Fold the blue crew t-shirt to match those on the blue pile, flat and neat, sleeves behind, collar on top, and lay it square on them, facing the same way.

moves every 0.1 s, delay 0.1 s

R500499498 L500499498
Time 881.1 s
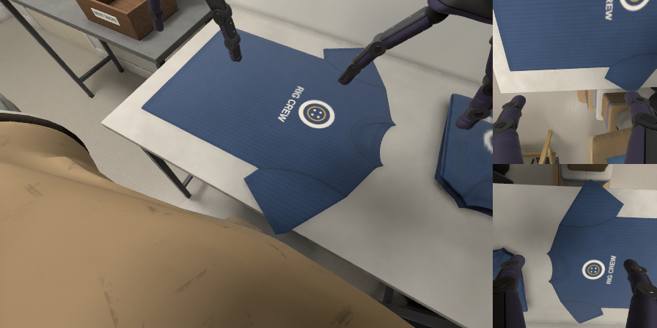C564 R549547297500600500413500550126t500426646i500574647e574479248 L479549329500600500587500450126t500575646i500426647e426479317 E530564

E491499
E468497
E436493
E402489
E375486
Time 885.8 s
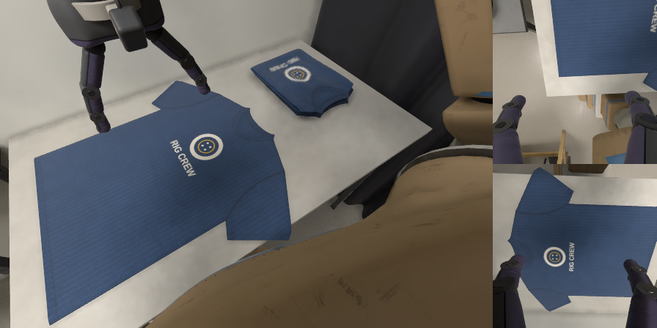C558 R467549306500600500415500448126t500426646i500574647e522481303 L406550260500600500585500552126t500575646i500426647e391481208 E468557

R501497500 L501497500
hold
hold
hold
E501500
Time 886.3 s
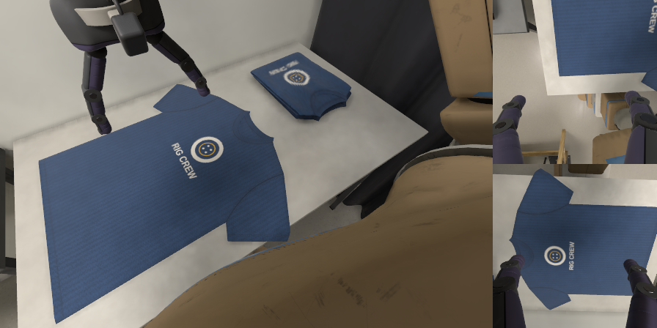C558 R467550306500600499415500448126t500426646i500574647e522481303 L405551260500600500585500552126t500575646i500426647e391481208 E468557

E515501
E542504
E574507
E598509
E603509
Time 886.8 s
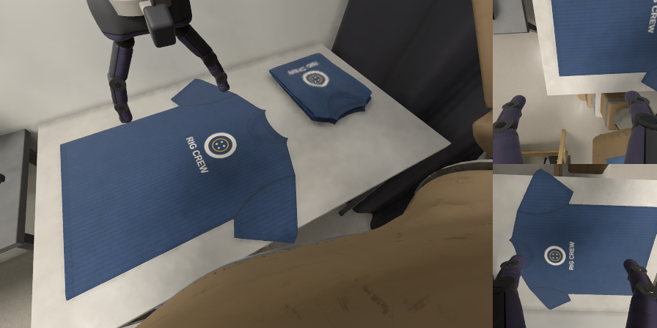C558 R478549310500600499408500460126t500426646i500574647e531481300 L410551273500600500592500540126t500575646i500426647e389481223 E476558

E586508
E554505
hold
hold
hold
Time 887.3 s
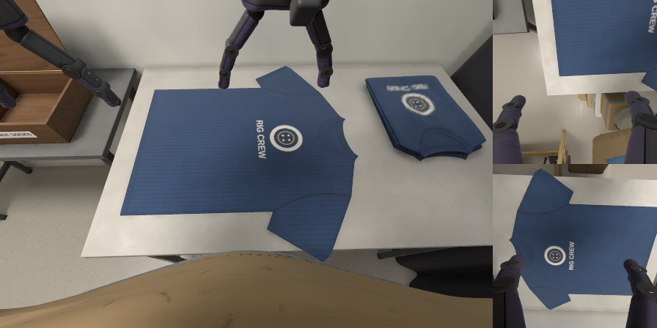C560 R510549313500600499400500498126t500426646i500574647e555480283 L433550305500600500600500502126t500575646i500426647e394480267 E499560

hold
hold
hold
R508506499500496500500t500507500i500493500e509500502 L500506499500496500500t500493500i500507500e499502501
R514513499500491500500t500512500i500488500e518500504 L499513500500491500500t500488500i500512500e498502501
R518518499500489500500t500511500i500489500e522501505 L499517501500489500500t500489500i500511500e498502501
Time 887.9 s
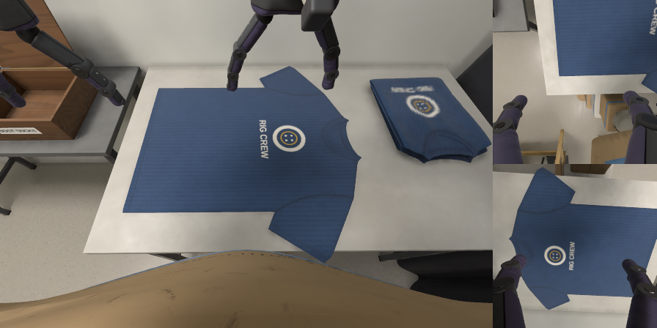C561 R512550313500600499400500498126t500428646i500572647e558480282 L434551306500600500600500502126t500573646i500428647e394480269 E500560

R520519500500488500500t500509499i500490499e522504507 L498518502500488500500t500491500i500511500e498503502
R521520500500487501500t500506500i500489500e522507509 L497519501501487500500t500494500i500511500e496507505
R521522500500486500500t500505500i500489500 L497521501501486500500t500495500i500511500e494511508
R523524500500485500500t500506500i500488500 L496523502500485500500t500495500i500511500
R524524500500485500500t500507500i500489500 L496524502500485500500t500493500i500511500
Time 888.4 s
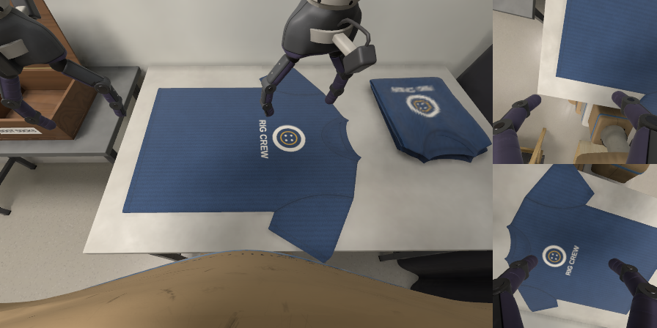C561 R523562314500600499404500472091t500444646i500551647e570482286 L432563308500600500596500528091t500557646i500449647e392483271 E500560

R526526500500484500500t500508500i500489500 L496525502501484500500t500492500i500511500
R527528500500483500500t500508500i500488500 L496526502501483500500t500492500i500511500
R527528500500483500500t500508500i500495500 L496527503500483500500t500492500i500510500
R528529500500482500500t500508500i500495500 L496529503500482500500t500492500i500505500
R528530500501481500500t500508500i500496500 L496529503501481500500t500492500i500504500
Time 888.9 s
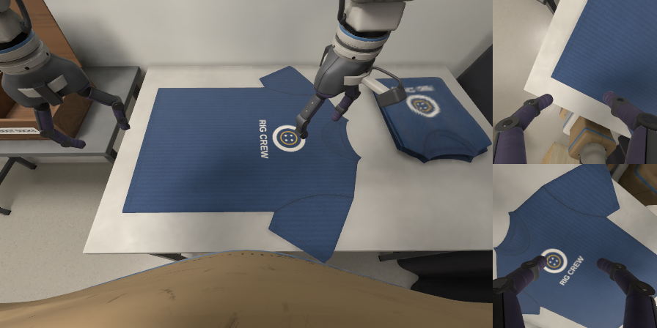C561 R537577314500600499417500445064t500456646i500537647e582489290 L429578310500600499583500555063t500544646i500464647e389491277 E500560

R528529501501482500500t500501500i500499500 L496529502501482500500t500491500
R529529500500482500500t500508499i500486497e519514503 L495529502501482500500t500493499i500514497
R528529500500482500500t500505500i500499500e517514503 L495529503500481500500i500501500
R528529501501481500500t500505500i500501500e517516503 L495529503500481500500
R528530501501482500500 L495529503501482500500i500494501
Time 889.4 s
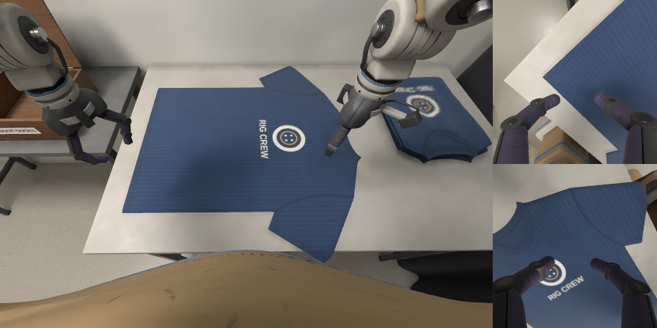C561 R551594315500600499440499420047t500466646i500529646e593496292 L427594312500600499559501580046t500534646i500471646e387501283 E500560

R526528500500483500500e519524504 L495527502501483500500
R526527500500483500500e520526503 L495526502501483500500
R525526500501483500500e519525501 L496525503501484501500e499522509
R525526500501484500500e519526500 L496526502500484500500e498526508
R523524501501485500500e517526499 L496524502500485500500e498523506
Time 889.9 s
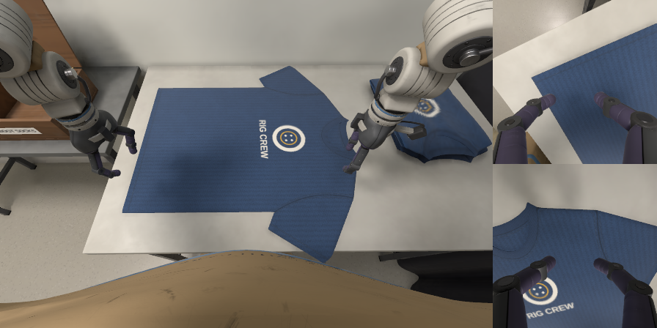C561 R565609316499600499468499405050t500467646i500533646e604508293 L424609314500600500532501595050t500533645i500467647e386511287 E500560

R521523501500485500500e516526498 L496522502501485500500
R520521500500487499500e513524498 L497520502501487500500
R519519499501488499500 L497519502501488500500
R517518500501489500500 L496517501500489500500
R514515500501490500500 L497515501500490500500
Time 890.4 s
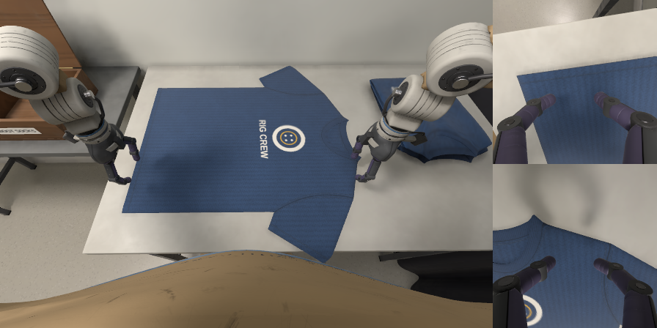C561 R575620316500600499491499400050t500467646i500533646e612520291 L422620315500600500509500600050t500533645i500467647e385521290 E500560

R509508499500494500500e505510498 L498508500501494500500
R503502499
hold
L500499499500500500500
hold
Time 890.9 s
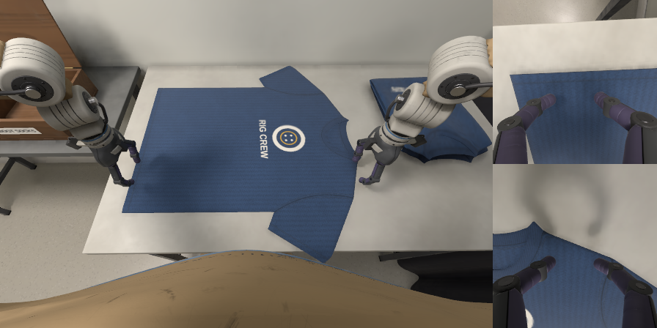C561 R579625316500600499500499400050t500467646i500533646e614524290 L421625316500600500500500600050t500533645i500467647e385524290 E500560

hold
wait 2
R500498498 L500498498
R500497498 L500497498
hold
hold
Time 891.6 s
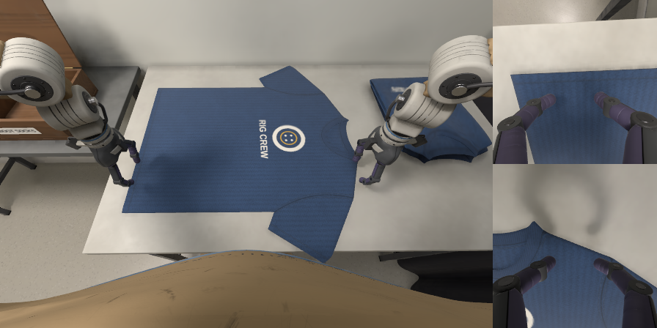C561 R579624316500600499500499400050t500467646i500533646e615524290 L421624316500600500500500600050t500533645i500467647e385524290 E500560

hold
R495505499 L499505499
R491511500 L498512499e498515501
R489514501 L497515500e498519501
R489514500 L496514500e500514501
R494510499 L498509500
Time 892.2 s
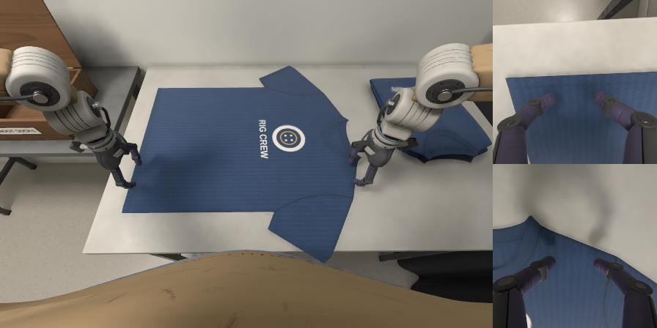C561 R576629317500600499500499400050t500467646i500533646e612527292 L420629316500600500500500600050t500533645i500467647e384529290 E500560

R498506499 L500506499
R500504499e500510500 L501503499
R500504499e501511500 L501504499
R501503499 L500504499
R501503499 L500503499
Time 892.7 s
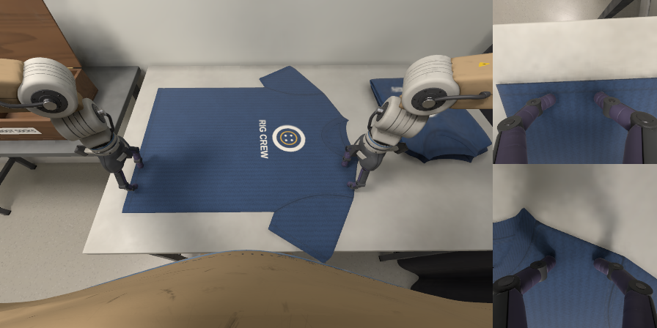C561 R574633317500600499500499400050t500467646i500533646e611531293 L420633316500600500500500600050t500533645i500467647e385531291 E500560

L500502499
R500501499 Lt500500501
hold
Rt500499500i500500501
Rt500505500i500496500 Lt500495501i500504501
Lt500495500
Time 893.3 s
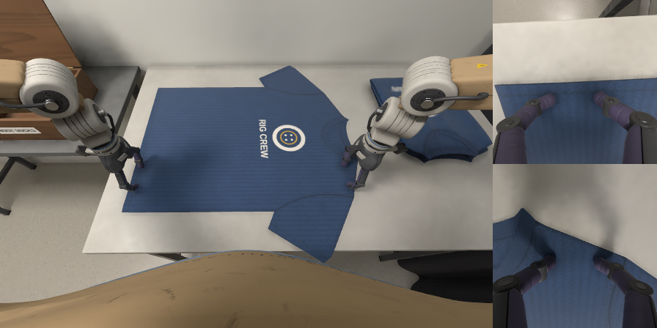C561 R574633317500600500500500400050t500467646i500533646e611531294 L420633317500600500500500600050t500533646i500467646e385531291 E500560

Ri500495500 Lt500495500i500505500
Rt500500501i500499500 Lt500498500i500501500
Rt500512497i500483496 Lt500487497i500518496
Rt500524492i500467488 Lt500476492i500533488
Rt500529489i500462483 L499502498t500473489i500537484
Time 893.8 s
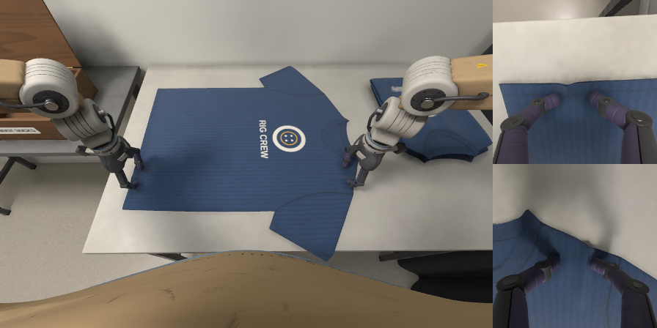C561 R574633317500600500500500400028t500477645i500522644e611531293 L420633317500600500500500600028t500522645i500478645e385531291 E500560

Rt500517494i500478491 Lt500484495i500520493
Rt500506500i500494500 Lt500495500i500504501
Rt500503501i500497502 Lt500497501i500501502
Rt500500501i500501502 Lt500500501i500498502
Rt500494502i500508504 Lt500506502i500492503
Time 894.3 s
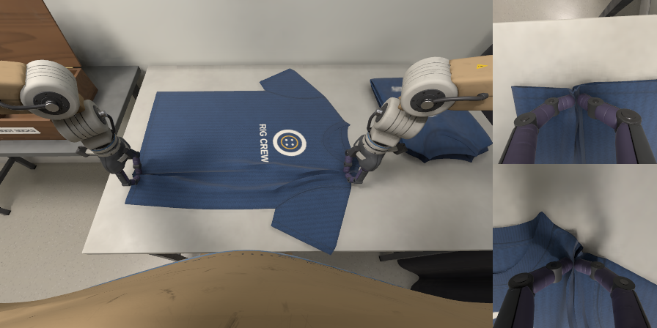C561 R574634317500600500500500400001t500489643i500507642e611532293 L420634316500600500500500600002t500511643i500492642e385531291 E500560

Rt500490503i500513505 Lt500510503i500487504
Rt500490503i500514504 Lt500511503i500488504
Rt500491503i500512503 Lt500511503i500490503
Rt500493502i500510502 Lt500509503i500491503
Lt500508503
